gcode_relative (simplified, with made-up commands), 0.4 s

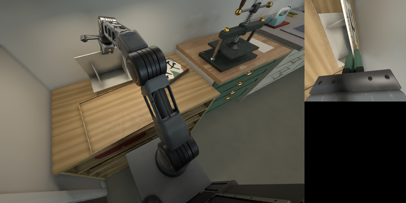R 700 90 286, 49 24 -84, 86 0 50, 3. Base. Head -27 54. Camera 5 133 666, 52 -27 -81, -46 -89 0

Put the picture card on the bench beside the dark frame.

G91 G1 X-58.6 Y-71.0 Z1.6 A0.0 B0.0 C-7.3 S0.1
